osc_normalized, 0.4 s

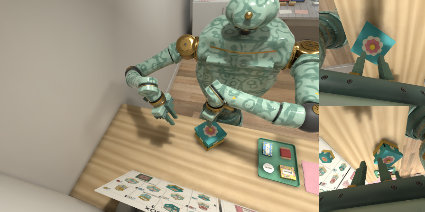R 416 -226 208, 4 43 -90, -100 6 -1, 27. L 361 -60 168, -1 0 -100, 92 -39 -1, 30. Base. Camera 804 -59 859, -54 -31 -78, -33 93 -14

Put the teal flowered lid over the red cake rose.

done
